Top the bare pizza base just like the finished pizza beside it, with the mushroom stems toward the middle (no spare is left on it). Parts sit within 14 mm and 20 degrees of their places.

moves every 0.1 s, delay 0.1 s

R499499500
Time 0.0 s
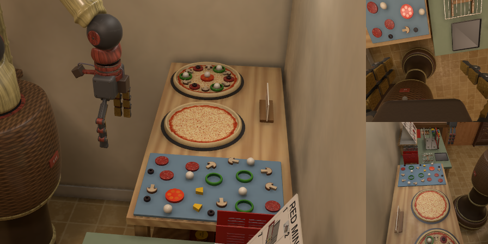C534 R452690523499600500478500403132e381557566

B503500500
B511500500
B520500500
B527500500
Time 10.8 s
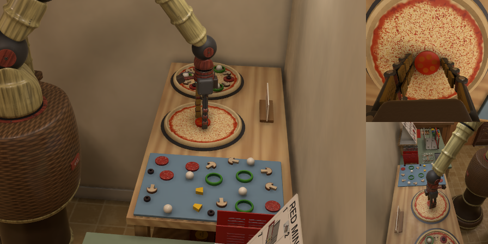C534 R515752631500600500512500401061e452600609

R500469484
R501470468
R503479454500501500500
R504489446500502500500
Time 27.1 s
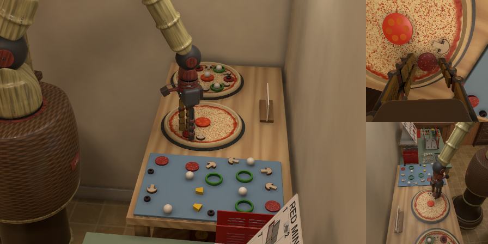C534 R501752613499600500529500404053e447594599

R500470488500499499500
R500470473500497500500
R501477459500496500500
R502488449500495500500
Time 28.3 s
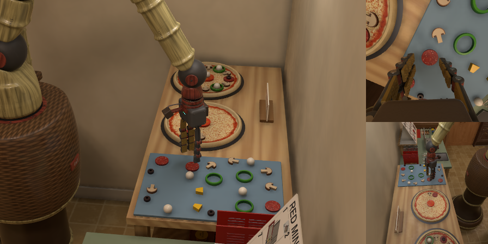C534 R504744570499600501544501410053e445588574

hold
hold
hold
hold
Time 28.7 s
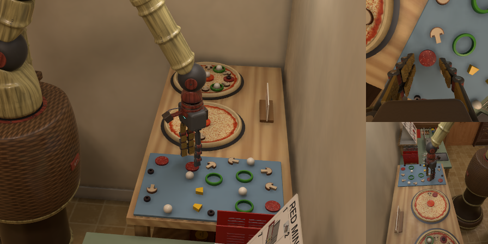C534 R504746570500600500545500411053e445589574

R499507499
R499515499
R499517499
R499511499500500500500
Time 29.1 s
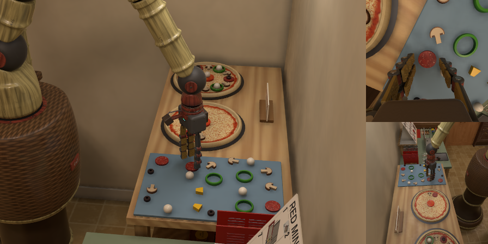C534 R504749569500600500545500411053e447591574

R498504499
hold
hold
hold
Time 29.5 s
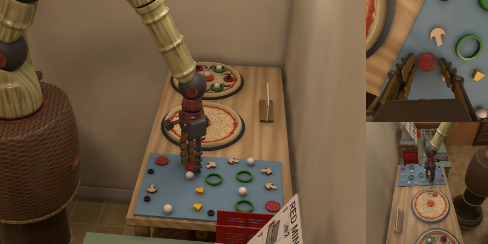C534 R504753569500600500545500411053e449593574

R499499499500500500489
hold
hold
hold
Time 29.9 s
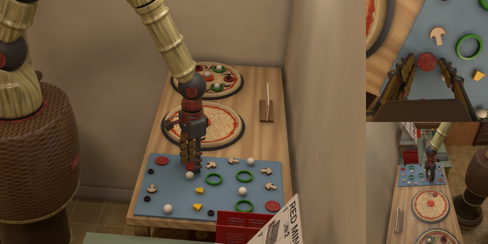C534 R504753569500600500545500411053e449594574

hold
hold
R499496500
R499488500
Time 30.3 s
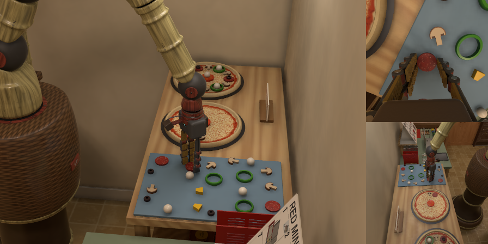C534 R504753569500600500545500411043e449594574

R500479501
R505470511
R511468523
R520475536
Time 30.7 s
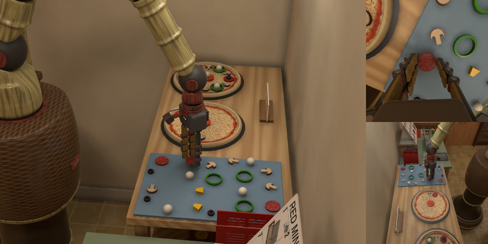C534 R504747570500600500545500411042e445589575

R524487544
R525496547
R526498547
R525498547
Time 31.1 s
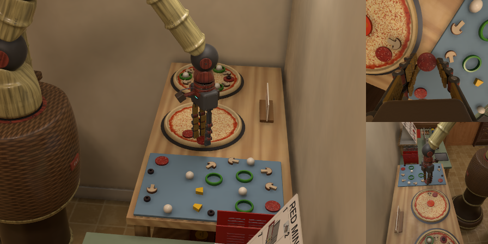C534 R514739589500600499545499411042e447589585

R525497548
R524498548
R525499547
R524503546
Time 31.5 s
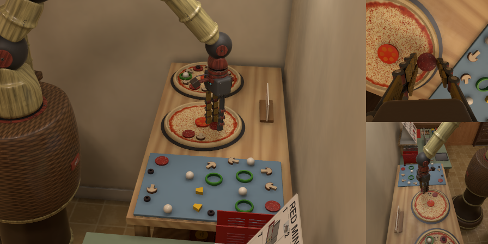C534 R524739606499600499545499411042e452595596

R523507542
R516513531
R509516518
R502510507
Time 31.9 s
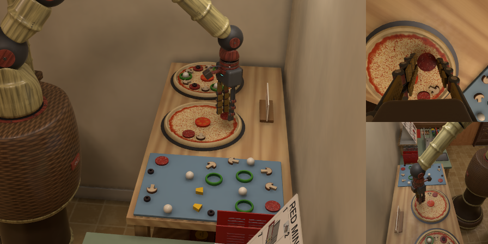C534 R535743627499600499545499411042e458604605

R500501500
hold
hold
hold
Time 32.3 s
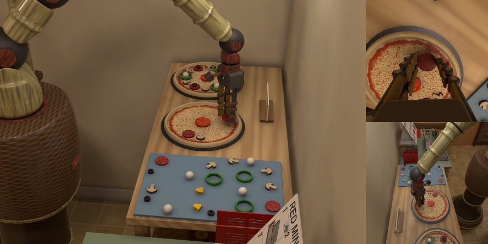C534 R536745628500600499545500411042e459607606

hold
R499507499
R499514499
R498515498
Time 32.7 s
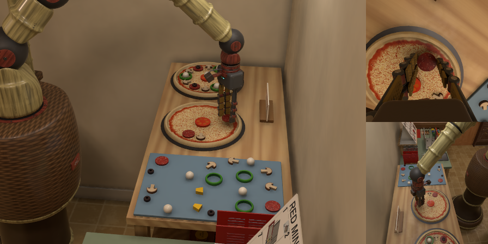C534 R537747629500600500545500411042e460608606

R500509499
hold
hold
hold
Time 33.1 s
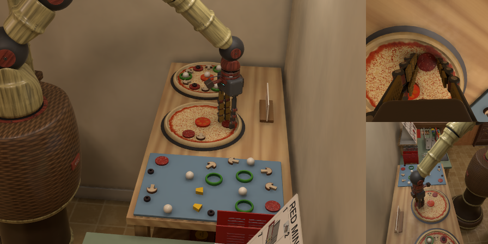C534 R537752628500600499545500411042e461611607

hold
R499498499500500500507
hold
hold
hold
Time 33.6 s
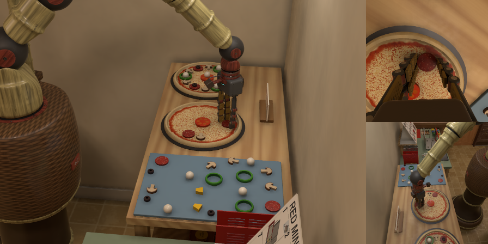C534 R537752628500600499545500411042e461611607

hold
hold
R498497500
R498487500
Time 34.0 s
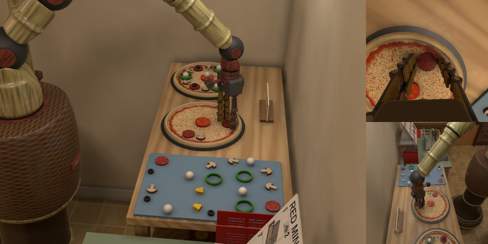C534 R537752628500600499545500411049e461611607

R499476497
R503469484
R506471470
R510480457
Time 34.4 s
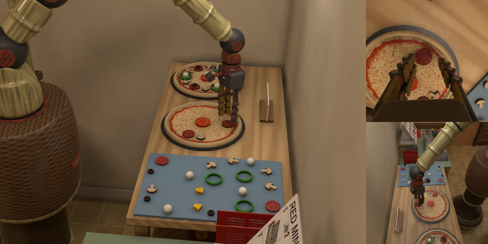C534 R537743624500600499545499411049e459606605

R513489450
R513497447
R513498448
R512499448
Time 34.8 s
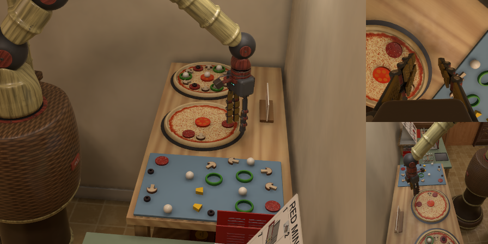C534 R543739604500600500545500411049e461604594

R512499448
R511502449
R510507453
R508513465
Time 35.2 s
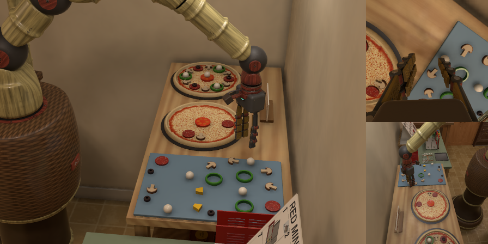C534 R548740585499600500545500411049e464607583

R505516479
R501510492
R499502498
hold
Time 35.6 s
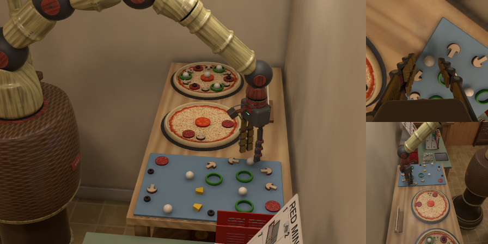C534 R551746575499600500545500411049e467612577

hold
hold
hold
R499498496500500500486
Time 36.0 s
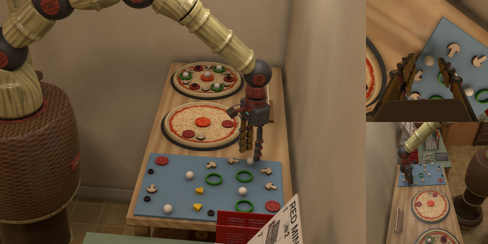C534 R551746575500600500545500411049e467612577

R498500493
R498507494
R498515498
R499515500
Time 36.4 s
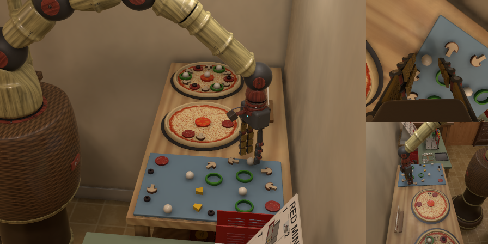C534 R551748573499600500545500411047e467613576

R499510500
hold
R498500499
hold
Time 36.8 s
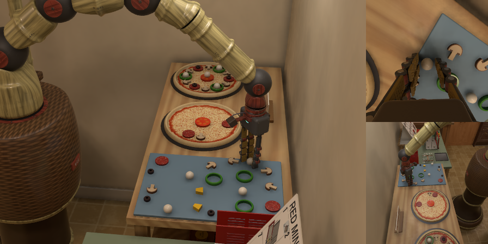C534 R551753573499600500545500411035e468617576

hold
R499498500500500500489
hold
hold
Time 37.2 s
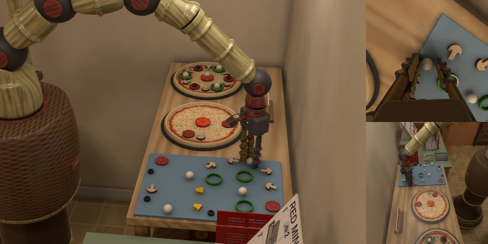C534 R551753573499600500545500411035e469617576

hold
hold
hold
R499498499
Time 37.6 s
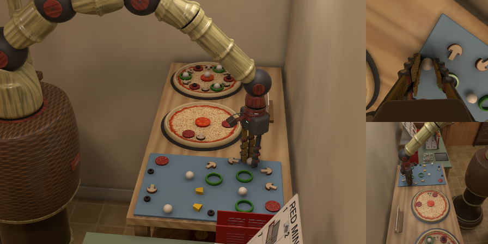C534 R551753573499600499545500411028e469617576

hold
R499496499
R498488499
R498478501
R495470512
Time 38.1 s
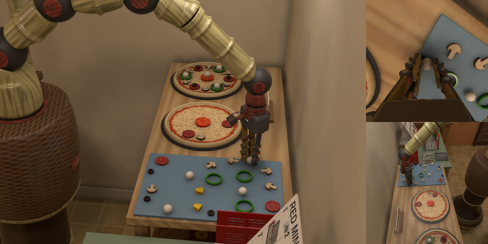C534 R551751573499600500545500411024e468616576

R491468526
R486476540
R484486548
R483495552
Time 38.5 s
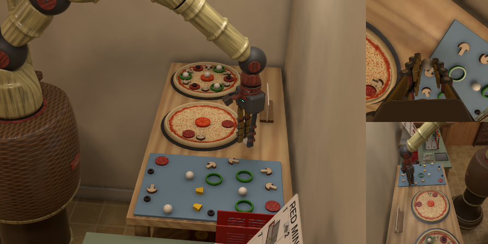C534 R547740586500600499545499411024e463606582

R483498552
R482499551501500500500
R482498551
R482497551
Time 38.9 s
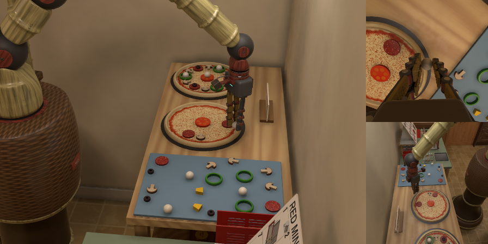C534 R541739605500600499545499411024e460603594

R483497552
R483499552
R483500552
R483503550
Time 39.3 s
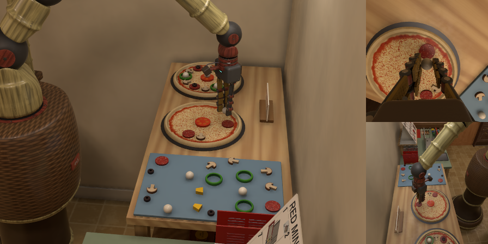C534 R533739630500600499545499411024e456602605

R484507546
R488513534
R492515520
R496510507
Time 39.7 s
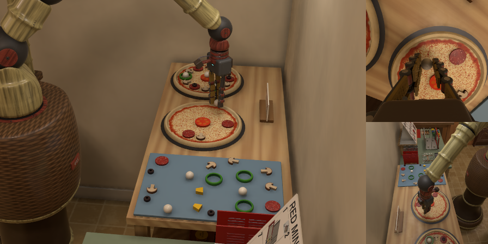C534 R528744648500600499545499411024e454605616

hold
R499497499
hold
hold
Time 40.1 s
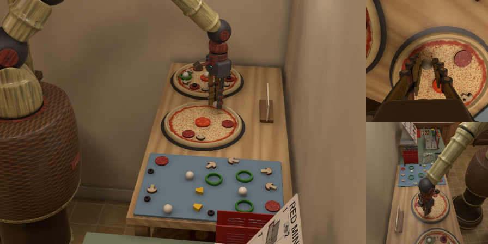C534 R528746649500600499545500411024e455606617

hold
hold
R499507499
R499514499
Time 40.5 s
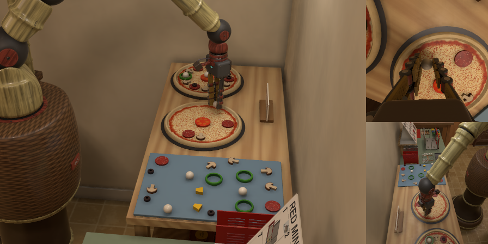C534 R528746649500600499545500411024e455607617

R499515499
R499509500
hold
R498499499
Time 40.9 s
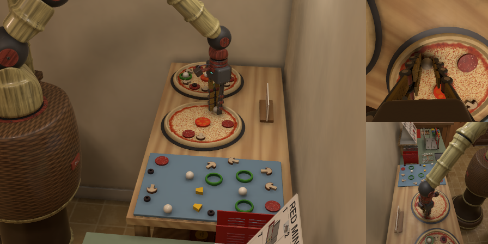C534 R528752649500600500545500411025e456611618

hold
hold
R499498499500500500507
hold
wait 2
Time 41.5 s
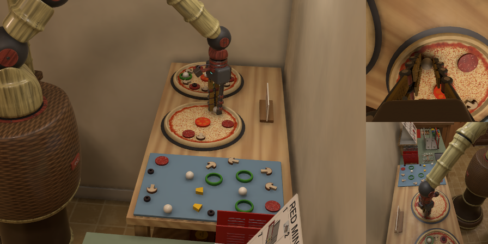C534 R528752649500600499545500411024e457611618

hold
hold
R498496499
R498484499
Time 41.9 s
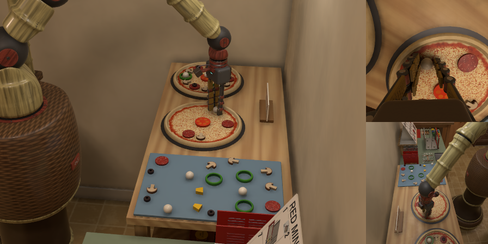C534 R528752649500600499545500411031e457611618

R499472497
R501467484
R502473468
R504482455
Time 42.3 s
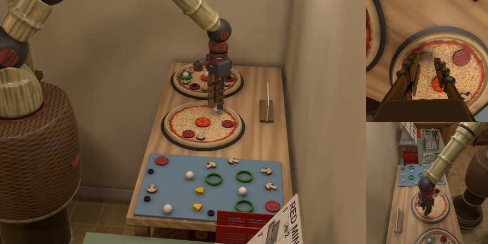C534 R528744647500600499545499411031e454604616

R506491448500499500500
R506497446
R506498447500499500500
R505498447
